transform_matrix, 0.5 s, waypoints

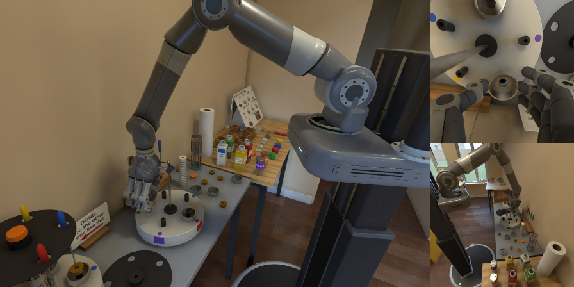R 624 -16 122, 1 3 -100, 27 96 3, 50, tips 0 -36 175, 30 44 178, 0 38 178, -30 44 178. Base. Camera 369 643 677, 3 -90 -44, -100 -6 5
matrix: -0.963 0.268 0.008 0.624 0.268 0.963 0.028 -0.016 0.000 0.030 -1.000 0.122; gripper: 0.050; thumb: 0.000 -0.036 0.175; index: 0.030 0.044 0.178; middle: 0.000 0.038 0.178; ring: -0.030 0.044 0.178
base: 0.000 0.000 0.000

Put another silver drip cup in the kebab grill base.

matrix: -0.963 0.269 0.007 0.624 0.269 0.963 0.027 -0.016 0.001 0.028 -1.000 0.096; gripper: 0.035; thumb: 0.000 -0.028 0.173; middle: 0.000 0.026 0.176
